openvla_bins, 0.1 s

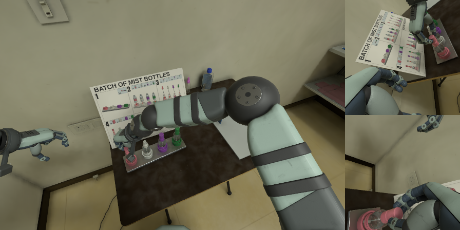R -180 130 598, 1 67 74, -92 -28 26, 13, tips 13 25 104, 20 51 105, 6 51 105, -8 36 47. L -381 116 499, -1 67 74, -50 64 -59, 49, tips 12 -8 104, 20 -70 105, 5 -70 105, -8 -34 55. Base. Head 0 48. Camera 661, 0 -67 -74

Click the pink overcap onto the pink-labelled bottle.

128 127 127 128 128 128 0 128 128 128 128 128 128 128 128 128 128 128 128 128 128 128 128 128 128 157 128 128 128 128 128 128 128 128 128 128 128 128 128 128 128 128 128
